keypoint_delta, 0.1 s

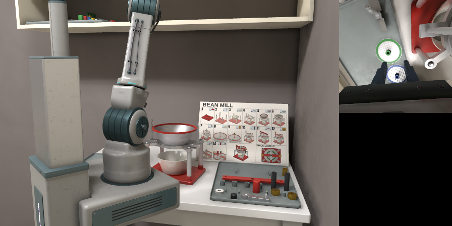R -165 348 1320, -5 100 3, 91 6 -42, 39. Base. Camera 495, 0 17 98, 100 0 0

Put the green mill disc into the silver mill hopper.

R472552510511504493513497496 B500500500
